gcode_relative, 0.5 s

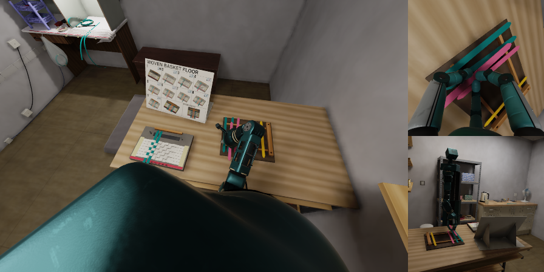R 481 236 63, 41 28 -87, 85 -47 25, 9, tips 0 -16 152, 7 4 148, -13 7 152. Base. Head 44 58. Camera 78 48 766, 38 37 -85, 70 -71 0

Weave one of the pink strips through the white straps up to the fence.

G91 G1 X-112.5 Y30.9 Z-0.7 A-0.2 B-0.2 C-0.6 S0.0
